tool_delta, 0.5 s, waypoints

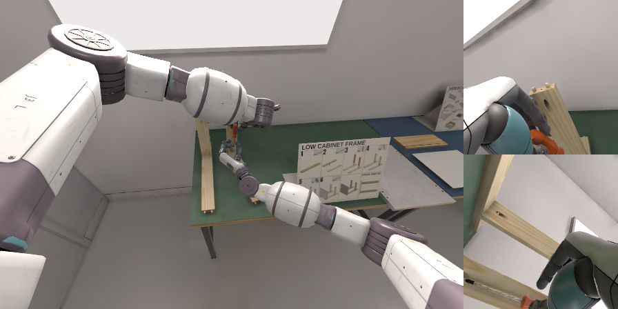R 6 558 618, 19 -13 97, -97 -18 16, 9, tips 21 37 153, 24 78 155, 8 54 93. L 23 481 650, -8 95 30, 65 28 -71, 14, tips 16 -41 152, 33 -72 153, 9 -78 154. Base. Head 2 46. Camera 1538, 0 72 70, 100 0 0

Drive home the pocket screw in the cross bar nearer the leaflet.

R500500500500500500501t500500500i500500501m500499500 L489495501495505376486t506474491i498509496m499515494 B500500500
